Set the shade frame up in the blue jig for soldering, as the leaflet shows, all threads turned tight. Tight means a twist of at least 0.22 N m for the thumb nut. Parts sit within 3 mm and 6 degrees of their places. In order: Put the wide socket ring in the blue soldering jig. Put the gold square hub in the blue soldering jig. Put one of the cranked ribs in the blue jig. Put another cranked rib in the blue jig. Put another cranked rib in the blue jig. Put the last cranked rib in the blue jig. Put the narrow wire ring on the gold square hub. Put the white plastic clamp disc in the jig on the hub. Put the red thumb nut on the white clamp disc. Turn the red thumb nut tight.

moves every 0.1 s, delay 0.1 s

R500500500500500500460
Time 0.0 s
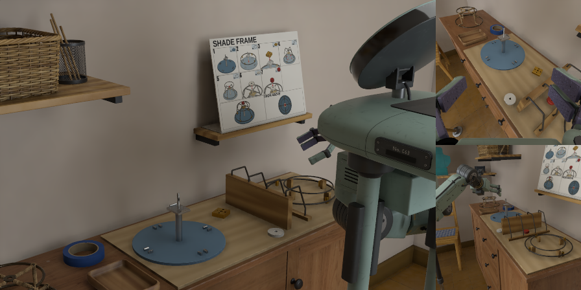C517 R564617633414551496492493599120e675640592

R502504505501499496460
R505510513503497489460
R509519524505495481460
R512527534506494474460
R514531540506494473460
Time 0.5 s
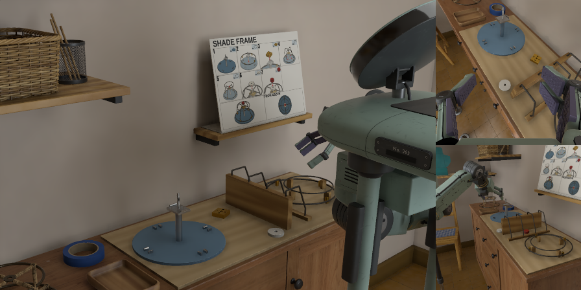C517 R567623640426567495484490598094e674633597

R516533543506494474460e484464525
R517534544506495477460
R517534544505496480460
R518535544504497482462
R518534542503497484500
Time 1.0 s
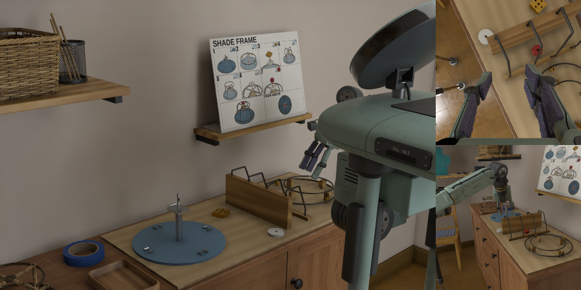C517 R575641664461592496470491595048e665618611

R518535542503496483500e482491522
R518534540503496483500e480489522
R517530537503496484500
R515526531502496486500
R511520523502496489500
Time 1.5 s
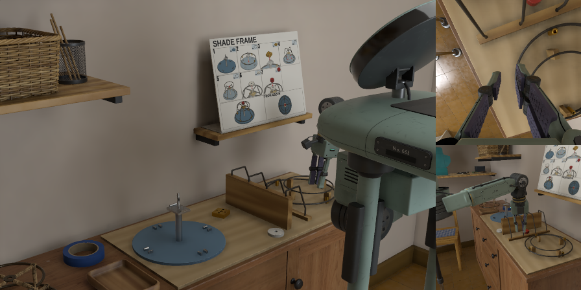C517 R584658685489599498461498592023e655614622

R508514517502497492500
R505508510502499495500
R502505505
hold
hold
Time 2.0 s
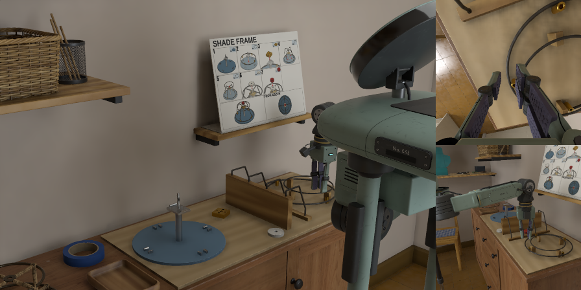C517 R588664691500600500458500591023e650614627

R499500500500501500500
R491500500500507500500
R481501501500516500500
R471501501500525500500e484490511
R467501501500531500500
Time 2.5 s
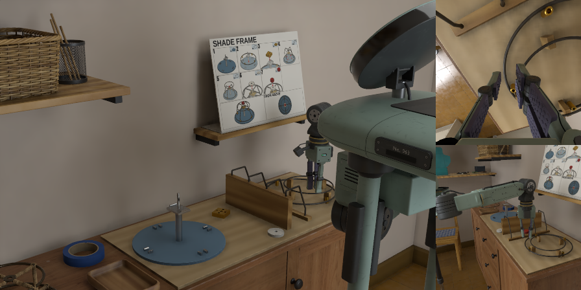C517 R582664692500600500473500596023e648614629

R467502501500534500500
R470502501500534500500
R474502501500530500500
R477501501500525500500e485491507
R482501500500518500500e484470499
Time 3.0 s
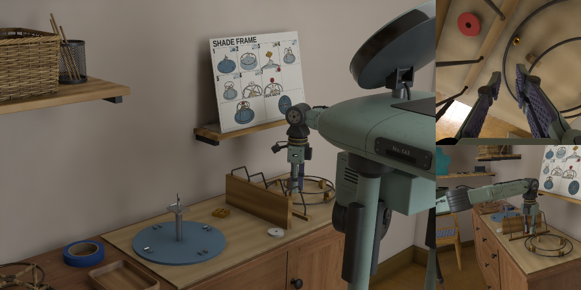C517 R566665692500600499532500595023e637610636

R488500500501512500500e479447490
R494499500501507501500e483456489
R498499501500503501500e492480494
R500500501
R500500500500500500500
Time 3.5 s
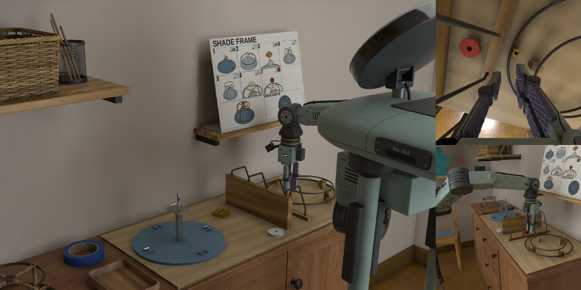C517 R561665692500600500547500588024e629592634

hold
hold
R501509500500500500494e499499500
R501517499e498498500
R500521499e497499501
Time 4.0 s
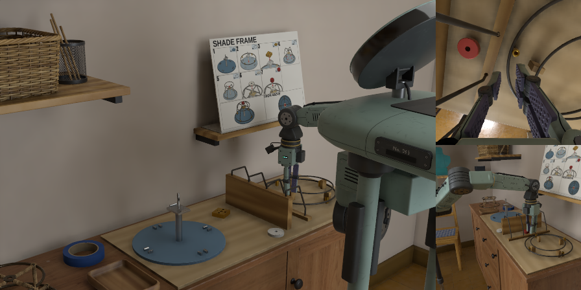C517 R561668692500600500547500588023e629592634

R500522500e496500502
R500519500e497501502
R499513500e498501502
R500507500
hold
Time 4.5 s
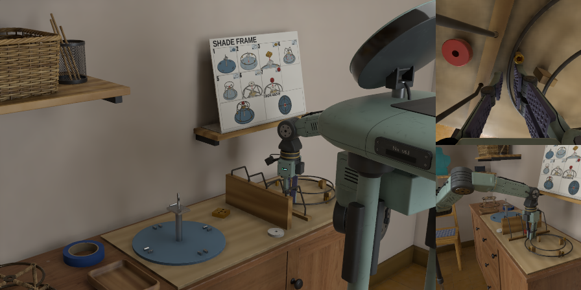C517 R561677692500600500547500588017e627592635

R500500500
R500499500500501500482
hold
R500500500
hold
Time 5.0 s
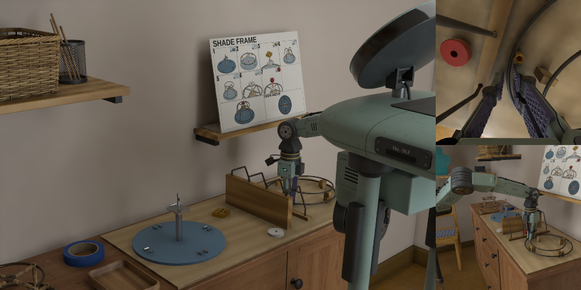C517 R561677692500600500548500588011e627592635

hold
hold
hold
R500500500500500500500
R500500499500499500500
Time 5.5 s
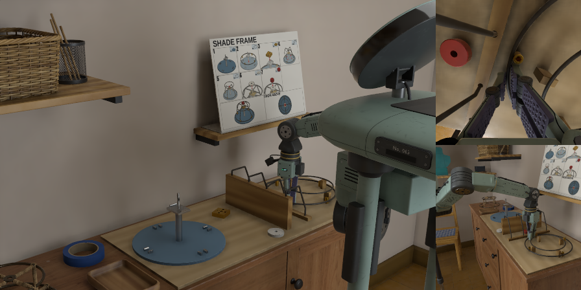C517 R561677692500600500548500588007e627592635

R503500498500497500500
R507500497500493500500e510506497
R510500496500490500500e517513497
R513500495500489500500e520517497
R516500496500487500500e521517496
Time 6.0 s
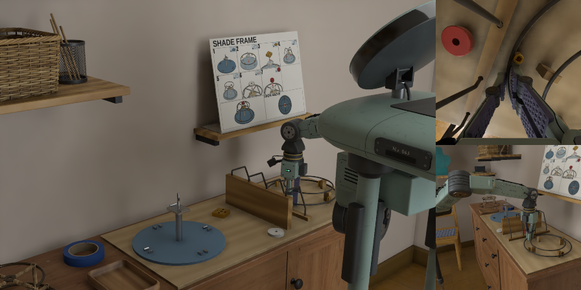C517 R564677690500600500540500592007e631595634

R517500496500486500500e519514494
R517500495500486500500e519513493
R517500495500488500500e519516493
R517500495500490500500e517512492
R517500496500490500500
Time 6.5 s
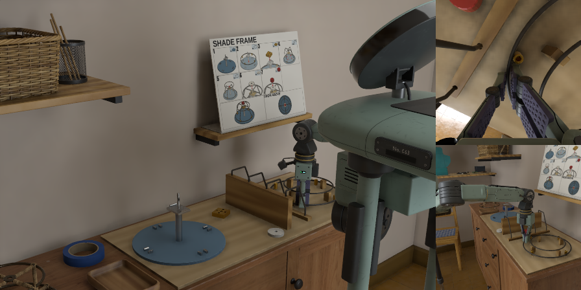C517 R573677687500600500518500598007e641603631

R514500497500492500500
R509500498500494500521
R505500499
hold
hold
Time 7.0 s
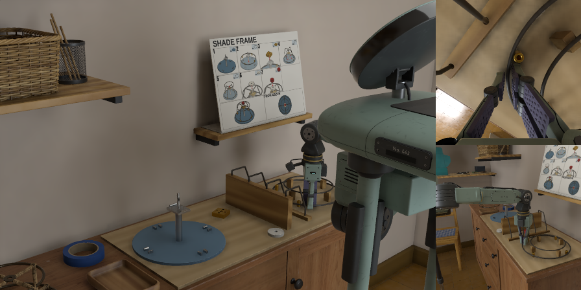C517 R579677686500600500507500600014e646605627

hold
hold
R499500500
R497500501500503500500
R495500503500506500500
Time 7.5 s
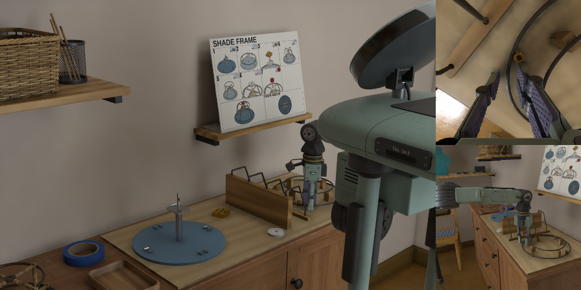C517 R578678686500600500508500600028e646605627

R494499504500507500500
R493499503500507500500
R493500503500507500500
R493500503500507500500
R493500503500507500500
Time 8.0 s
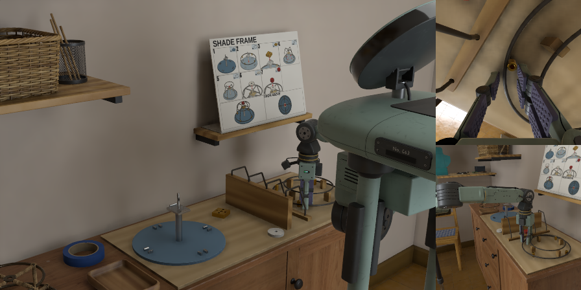C517 R575677688500600500521500598028e644605630

R493500502500507500500
R493500502500507500500
R493500502500507500500
R494500502500506500500
R496500502500505500500
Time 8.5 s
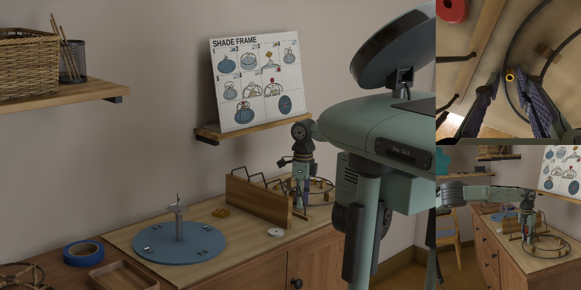C517 R571677689500600500534500594028e640604632

R498500501e497495500
Re498496500
hold
hold
R499500500
R498500499500501500472
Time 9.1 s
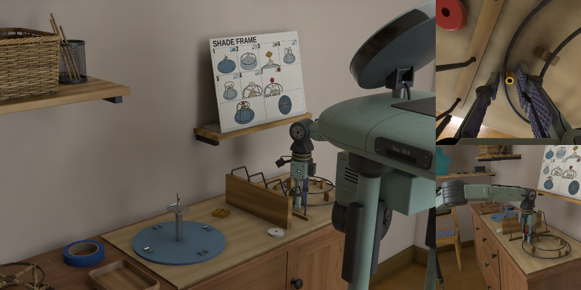C517 R570677690500600500537500593028e639603633

hold
R499501500
hold
R500500500
hold
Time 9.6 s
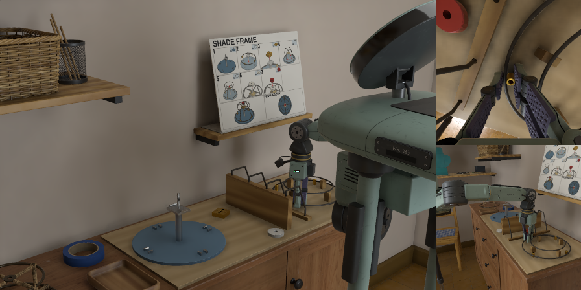C517 R570677689500600500538500593017e639603633

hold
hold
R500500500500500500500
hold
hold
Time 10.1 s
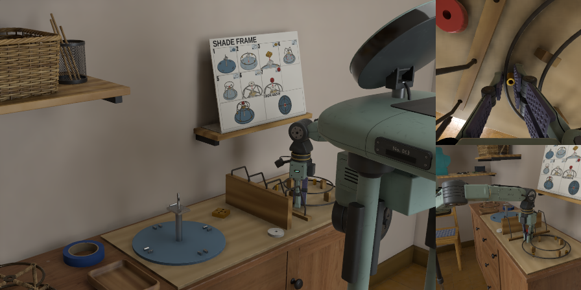C517 R570677689500600500537500593016e639603633

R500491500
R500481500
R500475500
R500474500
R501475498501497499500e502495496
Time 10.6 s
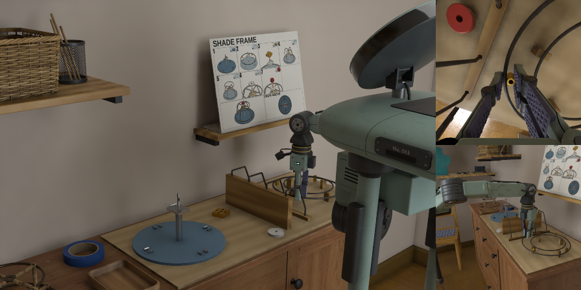C517 R570669689500600500537500593018e639601632

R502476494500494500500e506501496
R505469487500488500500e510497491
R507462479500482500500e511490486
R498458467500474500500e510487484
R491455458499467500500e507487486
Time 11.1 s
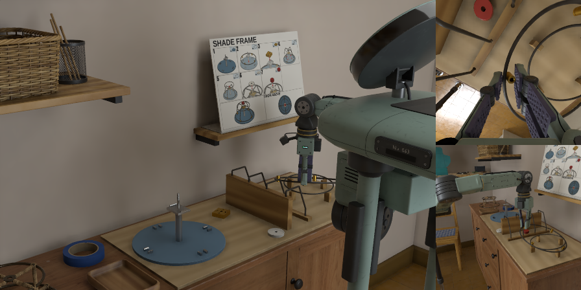C517 R573654684500600500517500599019e643598628

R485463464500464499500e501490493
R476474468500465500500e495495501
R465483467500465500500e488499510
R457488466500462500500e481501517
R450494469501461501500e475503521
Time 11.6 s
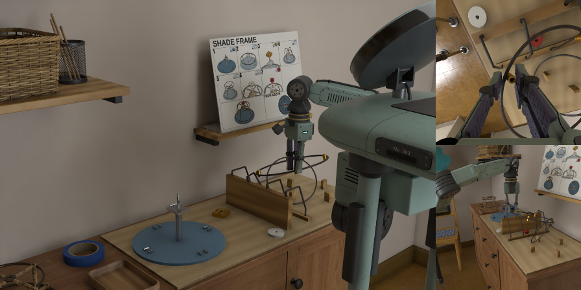C517 R561638664500600501456499590021e642594625

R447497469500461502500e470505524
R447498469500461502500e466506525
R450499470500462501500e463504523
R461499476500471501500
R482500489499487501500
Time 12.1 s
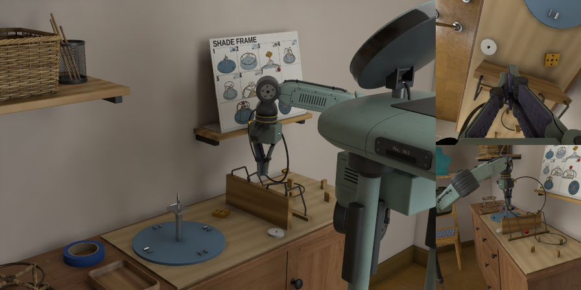C517 R534636648498600502409498542000e625595637

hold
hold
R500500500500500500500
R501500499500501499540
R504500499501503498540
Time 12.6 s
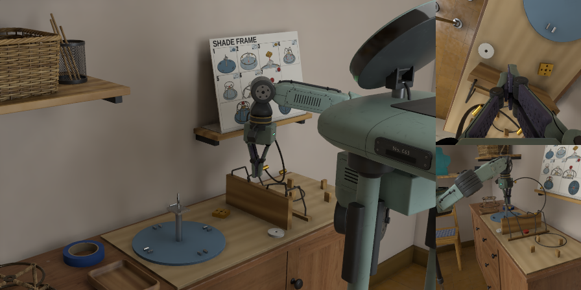C517 R532636647498600501407498537000e622595639

R508500499501505496540
R511500499501507494540
R514500498501508493540
R516500498501508493540
R516500498501508493540
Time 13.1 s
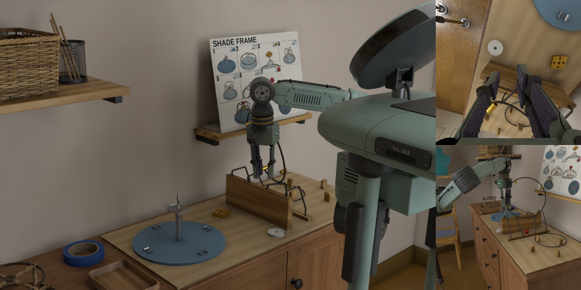C517 R538636646507600503412505547032e622591637

R516500498501507492534
R516500498500505492500
R516500498500503491500
R516500499501501492500
R515499499501499492500
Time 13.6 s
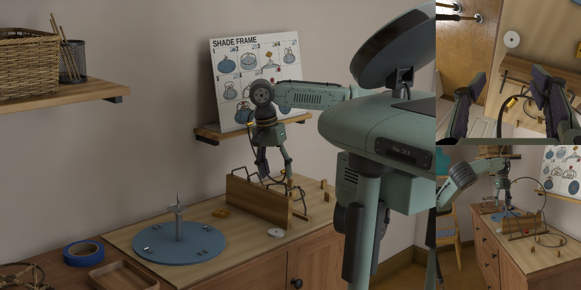C517 R547636645523597503419517555070e622587634

R515499500500496492500
R514499501500493492500
R513499501500491493500
R512499501499489493500e501497498
R512499502499487493500
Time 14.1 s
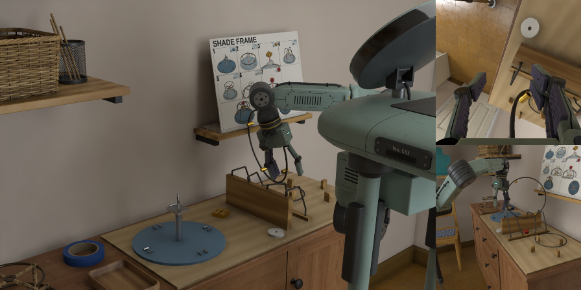C517 R554635645535593507416528546070e622585632

R511498503500485494500
R509498503500484495500
R508497503500484496500e505501498
R507497503501484496500e507499495
R506496504502484497500e508500495
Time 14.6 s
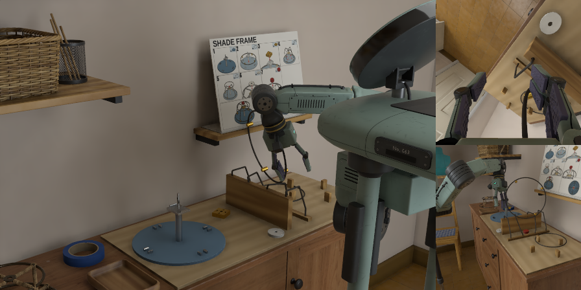C517 R560634647540590518409537520070e625586632

R505496505503485499500e510503497
R503495505504486501500e512505497
R501495505504488502500
R500494505505490504500
R499494505506492506500
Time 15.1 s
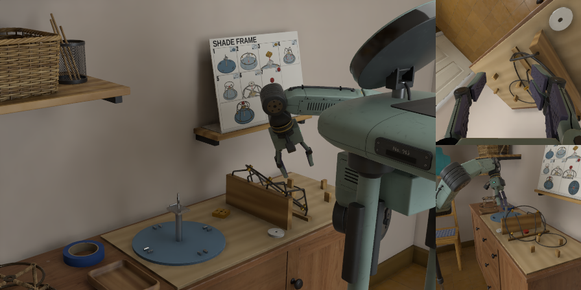C517 R561631649533588534407536498070e630588630

R498494504507494507500
R497494504506497507500
R496494503505498507500
R497496503504498505500
R499498501502499502500
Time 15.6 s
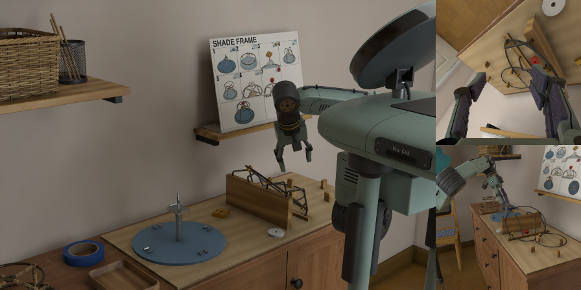C517 R560628651518587546403524494070e637592628

hold
hold
hold
R491502506497498499460
R479504512493496498460
R468505518489494496460
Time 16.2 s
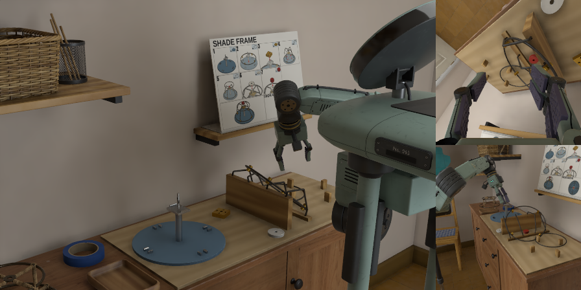C517 R558628652517587546403523492069e636592629

R461506522485491495463e458500523
R457507525482489495500e452504525
R457508525482489496500e450508524
R463507522485491497500e455509519
R470506518489493498500e462508513
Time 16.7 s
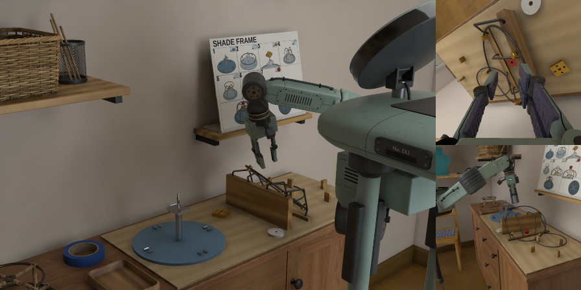C517 R538631664520595522408526470028e613594641

R479505514493495498500
R486503510496496499500
R492501505498498500500
R497501502
hold
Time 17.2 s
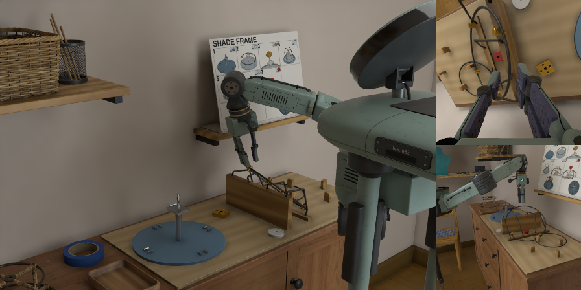C517 R527633671522597510412524458026e599597645

hold
R500499500500499500500
hold
hold
R501508501
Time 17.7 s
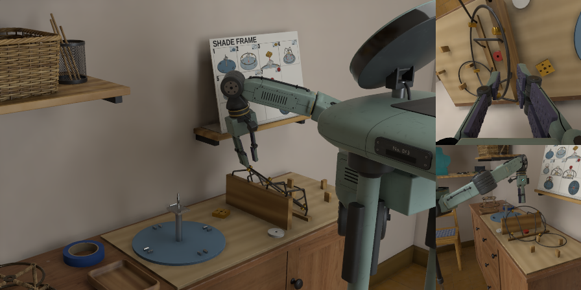C517 R527633671522597510413524458026e599597645

R503515502
R504519502500501500500
R504518502
R503515501
R502511501e505503500
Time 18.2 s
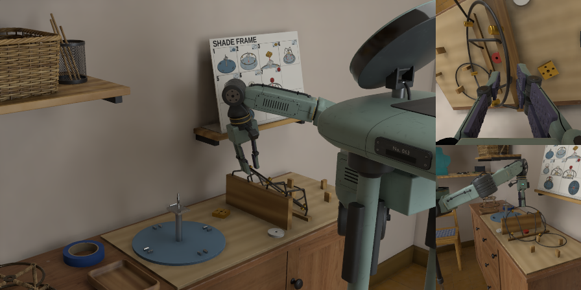C517 R528641672522597510412524458026e601601647

R501506501
hold
hold
R500500500500500500474
hold
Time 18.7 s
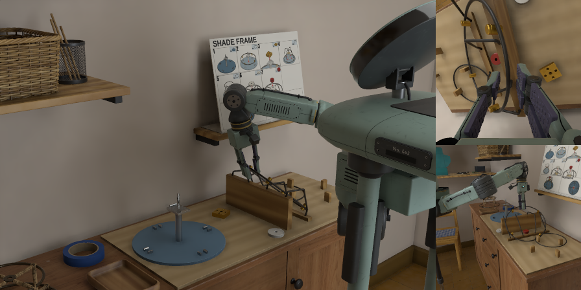C517 R529644672522597510412524458026e602602647

hold
hold
hold
hold
hold
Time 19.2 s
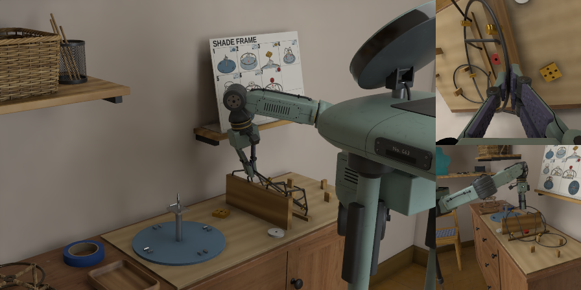C517 R529644672522597510412524458005e602602647

hold
hold
hold
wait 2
R501496502
R502492505500500501500
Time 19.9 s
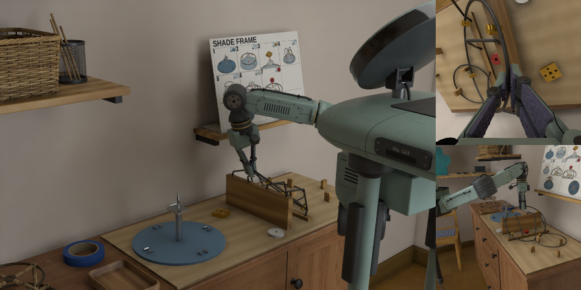C517 R529644672522597510412524458004e602602647

R503489507
R503488509499499501500
R505487508499498501500
R508486507500498501500
R511485507500498501500
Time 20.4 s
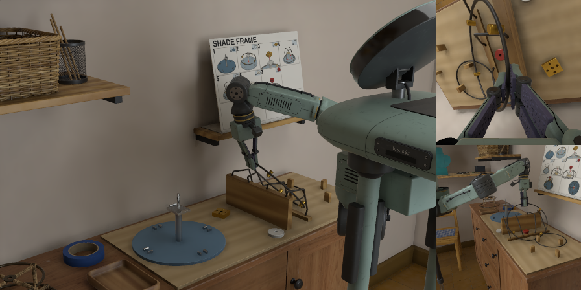C517 R530638676520598509412522457004e603601646

R513485508500498501500
R516485510500497501500e512493495
R519485510500497501500e513493494
R522485512499497501500e513495495
R522486513499497501500e513498495
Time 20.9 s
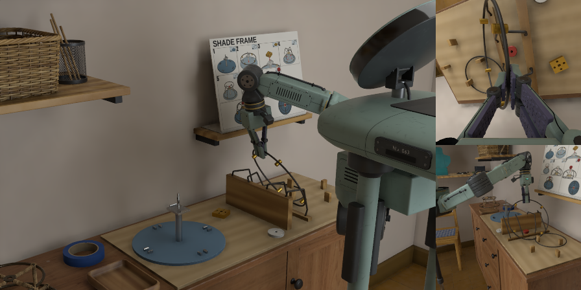C517 R538630680517598510414520453004e608598644

R522488513499496501500e512498496
R521490513500496501500e512499496
R519492512500497501500e511498496
R518494512499498501500e509493494
R516495511e508489492
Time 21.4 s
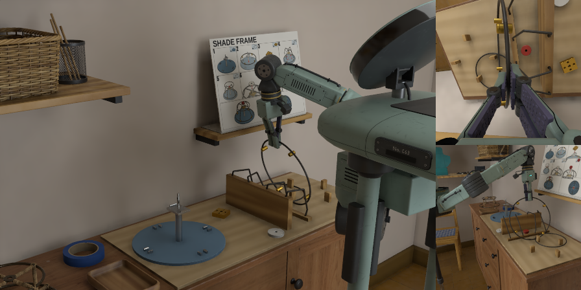C517 R550624688513599509417516447004e615597642

R514495510500498500500e506492494
R511497509e505497496
R510498508500499500500
R508498507
R506499506
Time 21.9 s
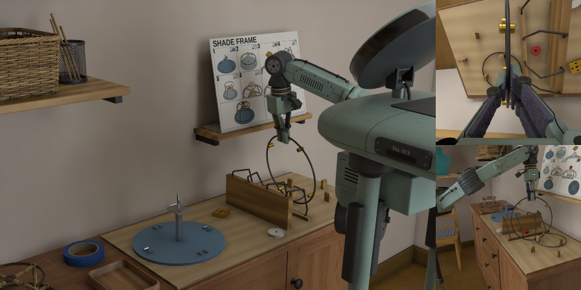C517 R557622693512599508418514444004e618594639

R504500503501500500500
hold
hold
hold
R501500505499500502500
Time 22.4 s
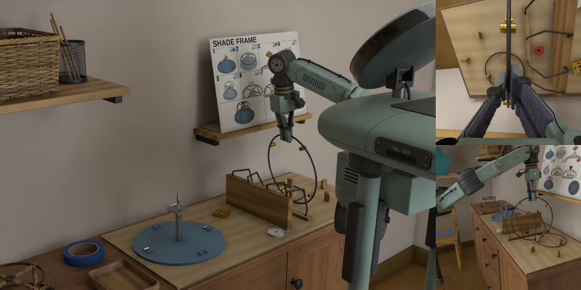C517 R559622694512599508418514444004e619595639

R504499509498500503500
R506498512497500505500
R509498515498500506500
R513498518497500506500
R516499519497500505500
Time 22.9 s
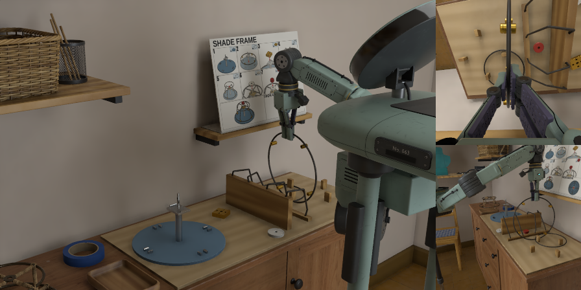C517 R561621699505600503418506444004e618597641

R518501518498500504500e500502501
R520502517499500503500e501501500
R520503516499500503500e501503501
R521505516e500504503
R521506516500500500500e500503501
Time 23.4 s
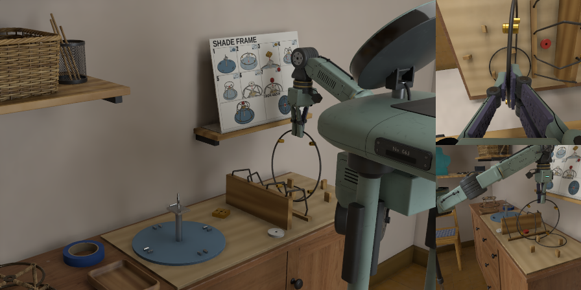C517 R571622709496600497418495443005e618599642

R521508515e501503501
R520509514e501504501
R520510514e501504501
R519512514e501505501
R520513514e500506502
